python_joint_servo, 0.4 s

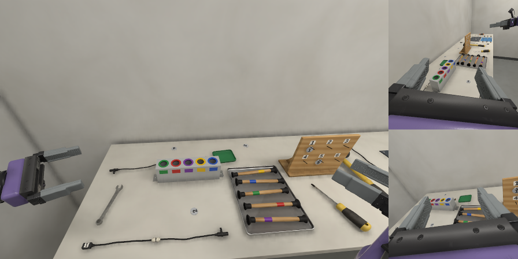R joints 169 6 -100 142 129 -133 89, 235 -481 323, 99 11 -7, 10 -98 -17, 94. L joints 141 49 25 102 58 -68 68, 519 124 311, 9 -99 -7, -97 -7 -25, 94. Torso joints 717. Head -23 35. Camera 132 -35 631, 76 -32 -57, -39 -92 0
right.servo_j([2.958, 0.101, -1.749, 2.480, 2.244, -2.316, 1.559])
right.gripper.move(0.094)
left.servo_j([2.467, 0.853, 0.443, 1.785, 1.020, -1.188, 1.181])
left.gripper.move(0.094)
torso.move(0.717)
head.move(-0.404, 0.607)

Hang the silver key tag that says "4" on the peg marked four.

right.servo_j([2.958, 0.100, -1.749, 2.481, 2.243, -2.316, 1.559])
left.servo_j([2.470, 0.855, 0.441, 1.787, 1.019, -1.188, 1.181])
